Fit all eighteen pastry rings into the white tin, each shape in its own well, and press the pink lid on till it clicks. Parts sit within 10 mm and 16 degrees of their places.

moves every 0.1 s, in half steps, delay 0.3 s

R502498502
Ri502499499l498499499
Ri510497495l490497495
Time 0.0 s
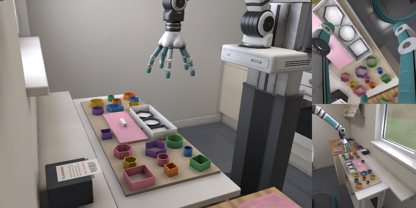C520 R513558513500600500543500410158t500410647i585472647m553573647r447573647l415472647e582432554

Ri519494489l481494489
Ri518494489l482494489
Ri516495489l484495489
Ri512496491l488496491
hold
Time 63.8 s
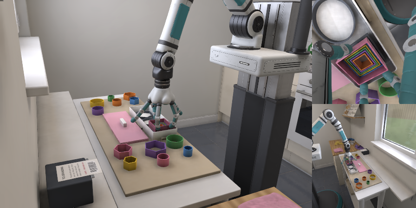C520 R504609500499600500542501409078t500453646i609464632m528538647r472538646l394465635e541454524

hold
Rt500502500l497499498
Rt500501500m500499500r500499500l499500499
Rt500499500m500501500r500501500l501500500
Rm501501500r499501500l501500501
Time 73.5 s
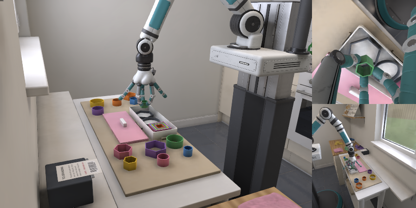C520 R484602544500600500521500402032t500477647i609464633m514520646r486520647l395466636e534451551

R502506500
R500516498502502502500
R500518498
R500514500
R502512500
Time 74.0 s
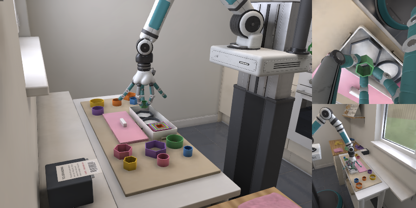C520 R484603544500600500521500402032t500477647i609464633m514520646r486520647l395466636e534451551

R502516500
R502516502
R502516502
R502518502
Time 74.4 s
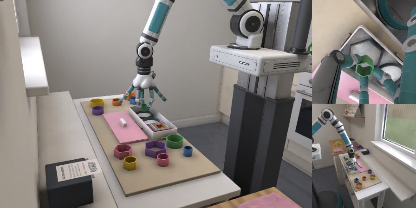C520 R484607544499600501520501402032t500477647i609464633m514520646r486520647l395466636e531454550

R502520500
R500516500
R500510500
hold
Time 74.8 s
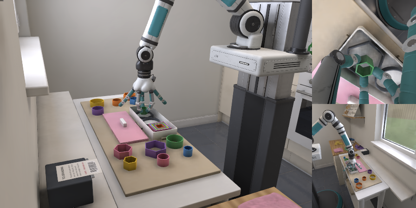C520 R484611544499600501520501402032t500477647i609464633m514520646r486520647l395466636e529457550

hold
hold
Rt500501499m500499500l498499498
Rt500499500m500499500r500499500l499500500
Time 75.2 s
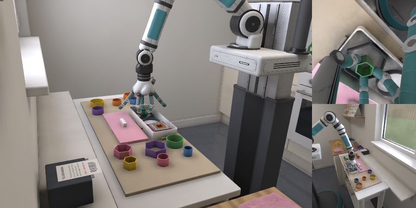C520 R484614543499600501520501402032t500477647i609464633m514520646r486520647l395466636e527459549

Rm500501500r500501500
Rm500501500r499501500
Rt500499500m501502500r499502500l500499500
Rt500498500l502500501
Rt500494500m503504500r497504500l499500500
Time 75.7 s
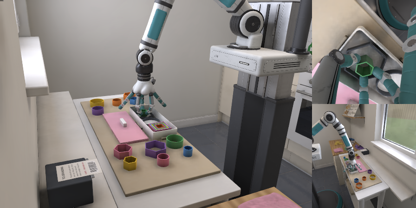C520 R484614543499600501520501402033t500475647i609464633m514520647r485520647l395466636e527459549

Rt500493500i502499498m504505500r496505500l495499496
Ri503499497l493498494
Ri504499497l494498495
Ri504499496l496499496
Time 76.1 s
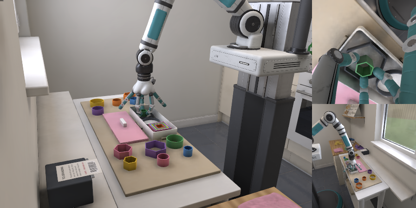C520 R484614543499600501520501402038t500473647i609464633m516522646r484522647l396466637e527459549

Ri503499497
R502484502
R502458500
R501444480500506500500l498499498
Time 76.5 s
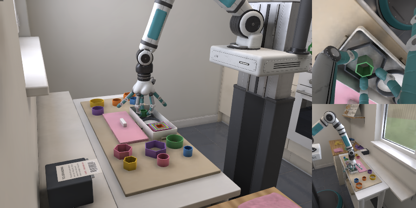C520 R484614543499600501520501402048t500468647i611464630m519526647r481526647l389464631e527459549

R501446443500518500500
R499462413500528500500
R498482398498532500500l496499496
R498494394498536500500
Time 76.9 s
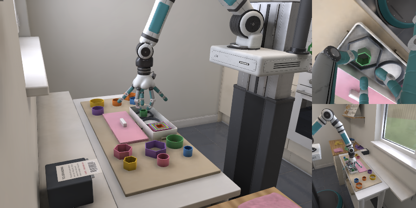C520 R484605540499600501517501401049t500468647i613463629m519526647r481526647l392465633e532454549

R498498394498540500500
R499498392498544500500
R498498394498546500500
R498498394498546500500
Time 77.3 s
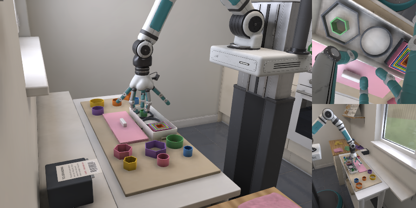C520 R483602518499600501491501400049t500468647i613463629m519526647r481526647l391465633e535453538

R498498394498546500500
R498498394498546500500
R498498394498546500500
R498498394498546500500
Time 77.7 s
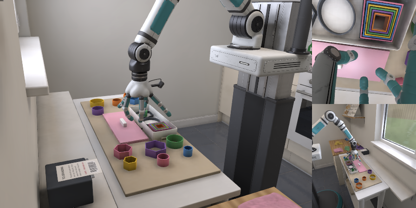C520 R482602495499600501458501409049t500468647i613463629m519526647r481526647l391465633e536457527

R498498394498544500500
R498498396498542500500
R496498396498540500500
R498500398498534500500
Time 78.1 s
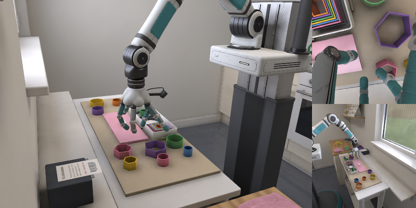C520 R481601471500600501430500429049t500468647i613463629m519526647r481526647l391465633e537464515

R499504403498528502500
R498510423498522502500
R500518449
R500518476498504500500
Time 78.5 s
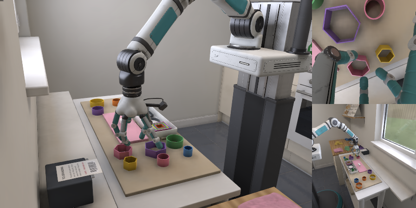C520 R480602448500600501413501451049t500468647i613463629m519526647r481526647l391465633e538475505

hold
R500500502
R502498502
hold
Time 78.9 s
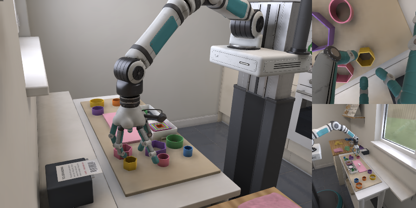C520 R480606438500600501409500459049t500468647i613463629m519526647r481526647l391465633e538484499

R502504500t500498500m501502500r499502500
R502514500
R502524500
R502528500500498500500m501501500
R502526502
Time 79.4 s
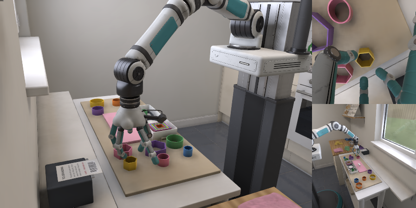C520 R480606438500600500409500458049t500467647i613463629m519526647r481527647l391465633e538485499

R502522502
R502516502
R502506502
hold
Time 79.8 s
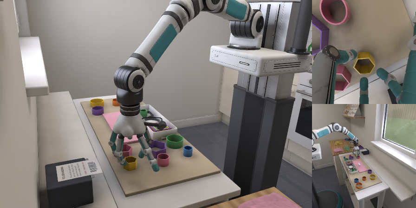C520 R480612437500600500409500458053t500466647i613463629m520528647r480528647l391465633e537490497

hold
hold
hold
Rt500502500m499499500r501498500
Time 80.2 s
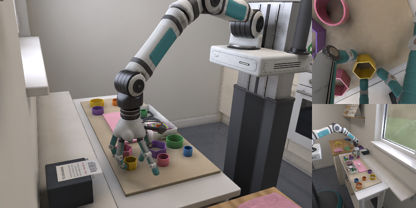C520 R480615437500600500409500458053t500466647i613463629m520528647r480528647l391465633e537491497

Rt500506500m497496500r503495500
hold
Rt500506500m497496500r504495500
Rt500506500m497496500r504495500
Rt500501500m497496500r501499500
Rt500502499m500499500r502498499
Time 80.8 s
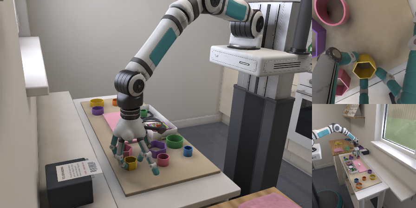C520 R480615437500600500409500458044t500471647i613463629m518525647r482524647l391465633e537491497

Rt500504498i498501502m499499499r502497498l497499497
R500494502i497501503l498499498
R500472502i496502504
R501446506498502500500m499498499l499500499
R503426519498510500500i499500501
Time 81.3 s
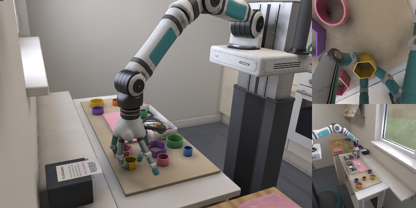C520 R480614437500600500409500458040t500473647i612463630m517523647r483523647l391465633e537491497

R502420537500518500500
R502444567500528500500
R502474593500536500500
R504494606500542500500
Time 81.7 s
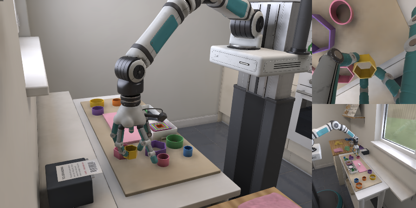C520 R480603439500600499407500462040t500473647i609464633m517523647r483523647l393465635e538483499

R504496606502544500500
R506498606502548498500
R506498606500550498500
R504498606500552500500
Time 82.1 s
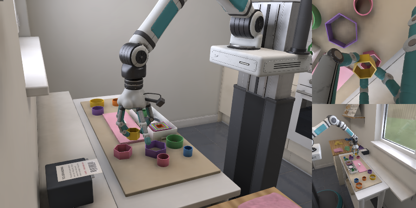C520 R481598459499600499401499489040t500473647i609464632m517523647r483523647l394466635e539468509

R504498606500552500500
R504498606500552500500
R504498606502552500500
R504498604502552500500
